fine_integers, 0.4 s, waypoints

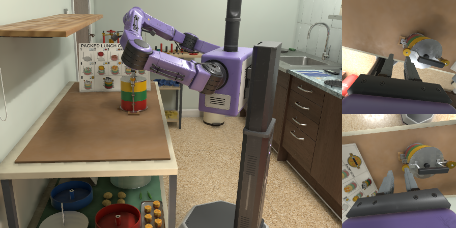R 549 -30 246, 1 1 -100, -58 82 0, 31. L 450 152 244, 0 0 -100, 58 -82 0, 31. Base. Camera -309 1432 536, 38 -86 -33, -91 -41 2
54896,-3019,24571,-9525,29848,54,3076,45049,15172,24397,29920,9512,21,3076,0,0,0

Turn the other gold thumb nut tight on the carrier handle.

55151,-10815,25771,-13079,28503,91,7150,39699,20646,25597,28540,13094,14,7149,0,0,2
